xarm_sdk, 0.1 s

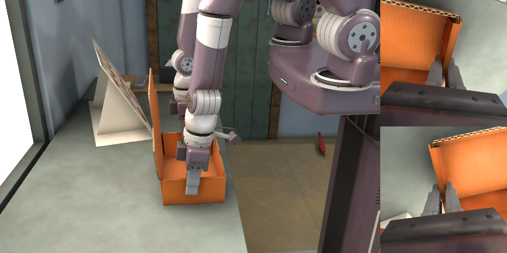R 397 -10 71, -1 6 -100, -1 100 6, 14. L 399 215 51, 13 1 -99, -1 100 1, 13. Base. Camera 448 990 574, -6 -90 -42, -100 6 -1
right.set_servo_cartesian([397.0, -9.8, 71.1, 176.3, -0.4, -179.6])
right.set_gripper_position(127)
left.set_servo_cartesian([398.6, 214.5, 50.7, 179.5, 7.2, -179.8])
left.set_gripper_position(120)
base.move(0.0, 0.0, 0.0)

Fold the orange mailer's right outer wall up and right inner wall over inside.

right.set_servo_cartesian([398.0, -8.2, 69.4, 176.2, -0.4, -179.5])
right.set_gripper_position(80)
left.set_servo_cartesian([398.2, 215.5, 46.5, 179.2, 7.0, -179.9])
left.set_gripper_position(0)
base.move(0.0, 0.1, 0.0)
